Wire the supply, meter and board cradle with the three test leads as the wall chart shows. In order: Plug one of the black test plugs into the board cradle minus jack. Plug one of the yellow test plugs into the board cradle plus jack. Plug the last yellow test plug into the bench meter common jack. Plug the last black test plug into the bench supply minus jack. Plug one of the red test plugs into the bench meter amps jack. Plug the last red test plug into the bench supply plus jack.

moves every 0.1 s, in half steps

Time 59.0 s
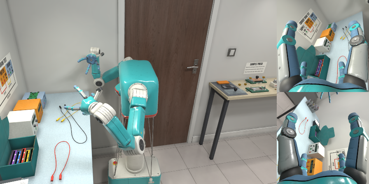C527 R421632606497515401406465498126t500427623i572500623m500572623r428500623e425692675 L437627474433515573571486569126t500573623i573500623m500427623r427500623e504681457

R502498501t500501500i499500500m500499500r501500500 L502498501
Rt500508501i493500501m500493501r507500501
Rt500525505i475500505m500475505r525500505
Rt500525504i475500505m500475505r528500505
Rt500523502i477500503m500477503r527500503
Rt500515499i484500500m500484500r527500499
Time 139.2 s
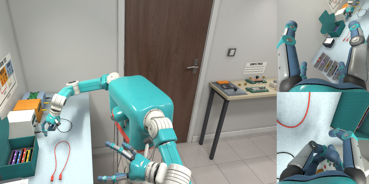C527 R377706506469591473405474519000t500519594i526500623m500526623r519500571e394670591 L487627380412515545543486589126t500573623i573500623m500427623r427500623e555681387

R568502428514452500500
R564502426512452502500
R547502419509452505500
R530502411505450505500
R512502407499448504500
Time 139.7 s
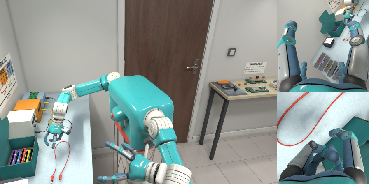C527 R391708481482594470410472467000t500519594i526500623m500526623r519500571e394669570 L487627380412515545543486589126t500573623i573500623m500427623r427500623e555681387

R502502406496448501500
R500502409492450499500
R502502409488450496500
R507502414487452494500
R515502419487454494500
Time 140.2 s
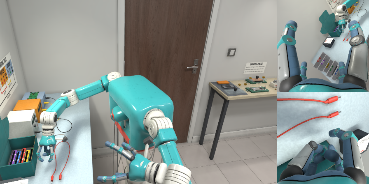C527 R392709458500591458430470435000t500519594i526500623m500526623r519500571e399668551 L486627380412515545543486589126t500573623i573500623m500427623r427500623e555681387

R519502432486460496500
R521504448488468498500
R518512470494480499500
R511516489498490500500
R506510499498496500500
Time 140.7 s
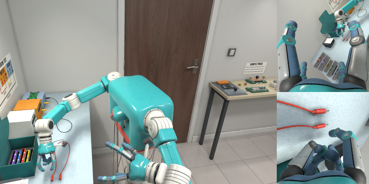C527 R397712446513587452447465422000t500519594i526500623m500526623r519500571e404670541 L487627380412515545543486589126t500573623i573500623m500427623r427500623e555681387

hold
R502498502
hold
R502502502500500502500
R506516501499500504500
R510532499499500506500
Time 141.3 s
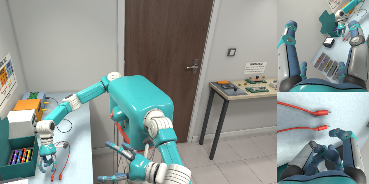C527 R398715446512587452448464422000t500519593i526500623m500526623r519500571e404671542 L486627380412515545543486589126t500573623i573500623m500427623r427500623e555681387

R512540498499500508500
R512544500497500508500
R510538499e503516504
R506528501500500502500
R502520500
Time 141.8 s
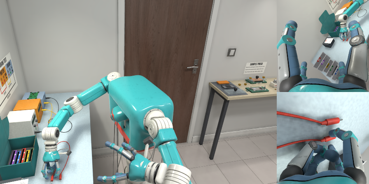C527 R400725446508587451450461423000t500519594i526500623m500526623r519500571e406676543 L486627380412515545543486589126t500573623i573500623m500427623r427500623e555681387

R502518500
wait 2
Ri501500501
Ri501500502
hold
R503498504503504496500i501500503
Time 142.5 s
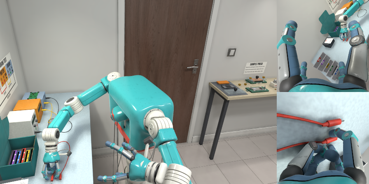C527 R400726445508586450450460423000t500519594i527500623m500526623r519500571e406677543 L487627380412515545543486589126t500573623i573500623m500427623r427500623e555681387

R505492509505508491500
R505492507503506492500
R502492502500502498500i499500500
Ri499500498
R500496500
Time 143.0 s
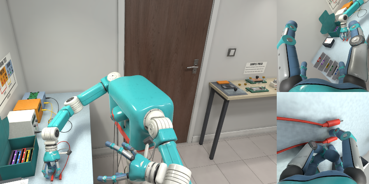C527 R401726447511587451445464424000t500519595i527500624m500526623r519500570e406677543 L487627380412515545543486589126t500573623i573500623m500427623r427500623e555681387

hold
R502496498500500498500
hold
hold
hold
Ri489500501m500489501
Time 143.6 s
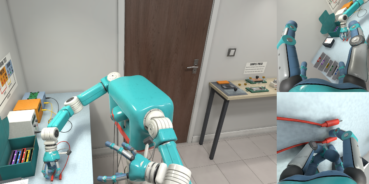C527 R401725446512587451445465424000t500519594i527500623m500526623r519500571e406677543 L486627380412515545543486589126t500573623i573500623m500427623r427500623e555681387

Ri480500493m500480492
Ri477500489m500477489
Ri477500488m500478488
Ri479500486m500479486
hold
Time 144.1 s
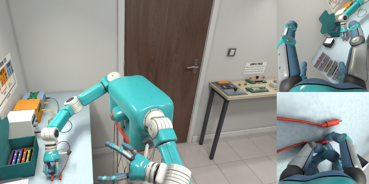C527 R401726446512587451445465424000t500519594i514500621m500514620r519500570e406677543 L486627380412515545543486589126t500573623i573500623m500427623r427500623e555681387

hold
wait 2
R500476500
R499454506502502500500
R492442527504512501500
R485442550508520503500
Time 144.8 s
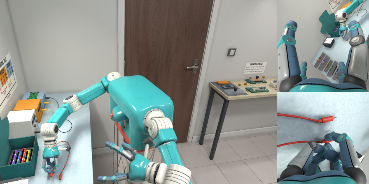C527 R400718449510587452442466426000t500519594i514500621m500514620r519500570e403674545 L487627379412515545543486589126t500573623i573500623m500427623r427500623e555681387

R476446573512528504500
R472456587514534504500
R469474595513534508500
R466488600513534510500
R466496602511536508500e480490576
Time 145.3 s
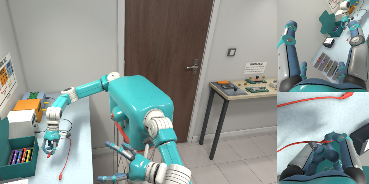C527 R391709473491592463424470442000t500519593i514500621m500514620r519500571e395669563 L486627380412515545543486589126t500573623i573500623m500427623r427500623e555681387

R466498600509536507500e484488575
R466496600509534507500
R466496600507534505500
R466498600504534503500
R466498602502532500500
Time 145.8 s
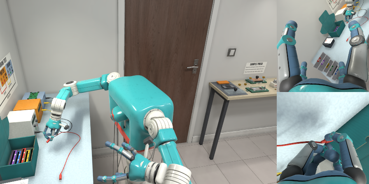C527 R382709501476594475411469468000t500519594i514500621m500514620r519500570e393667585 L487627380412515545543486589126t500573623i573500623m500427623r427500623e555681387

R466496602500532500500
R466496602500532500500
R466498600498532500500
R464498602496532499500e526480590
R466498602494530499500e532474591
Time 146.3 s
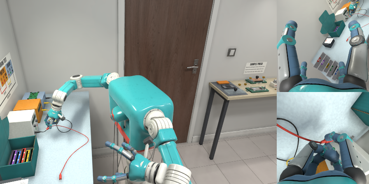C527 R372709529470594483405469497000t500519593i514500621m500514620r519500571e398664609 L486627380412515545543486589126t500573623i573500623m500427623r427500623e555681387

R466496604492530499500
R466498604490532501500
R464496602489532505500
R466496600489530507500
R466498602489530507500
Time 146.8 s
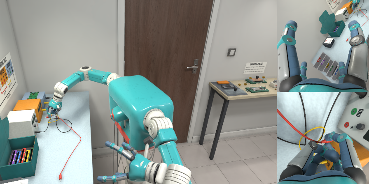C527 R362708558462591484410468528000t500519594i514500621m500514620r519500570e411656632 L487627380412515545543486589126t500573623i573500623m500427623r427500623e555681387

R466496602491530509500
R469494595490528511500
R473494583491524509500e542450534
R477496568493520507500e530454520
R482502544497512504500e515482510
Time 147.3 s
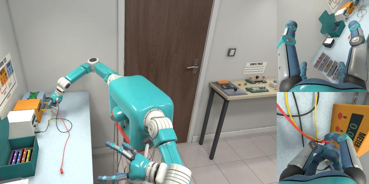C527 R354708580453587487421465550000t500519594i514500621m500514620r519500571e423643643 L487627380412515545543486589126t500573623i573500623m500427623r427500623e555681387

R487510520500504502500e505502505
R493508507
hold
hold
hold
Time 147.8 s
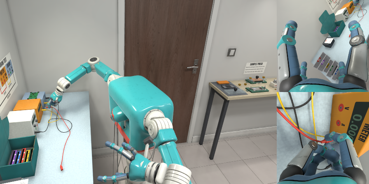C527 R352709585451586488423464553000t500519594i514500621m500514620r519500570e423643644 L487627380412515545543486589126t500573623i573500623m500427623r427500623e555681387

R497510490501500496500
R495524479
R494530473501500496500
R493530475501500496500
R490520483
